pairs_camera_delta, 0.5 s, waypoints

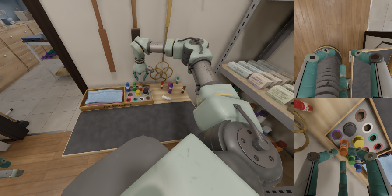R -46 -131 715, -2 61 79, -88 37 -30, 33, tips 0 -24 146, 21 12 147, -21 12 147. L -458 248 315, -11 58 81, -58 -70 42, 48, tips 0 32 147, 27 -16 147, -28 -16 147. Base. Head -36 46. Camera 545, 0 -69 -72

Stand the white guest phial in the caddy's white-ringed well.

R: position x=+68 y=+24 z=-49 rotation rx=+19.0 ry=-20.1 rz=-23.1 grip=-1 thumb thumb_x=+0 thumb_y=+0 thumb_z=+0 index index_x=-1 index_y=+0 index_z=+0 middle middle_x=+1 middle_y=-1 middle_z=+0 | L: position x=+0 y=+0 z=+0 grip=+1 thumb thumb_x=+0 thumb_y=+0 thumb_z=+0 index index_x=+0 index_y=+0 index_z=+0 middle middle_x=+1 middle_y=+1 middle_z=+0 | base forward=+0 left=+0 turn_left=+0.0
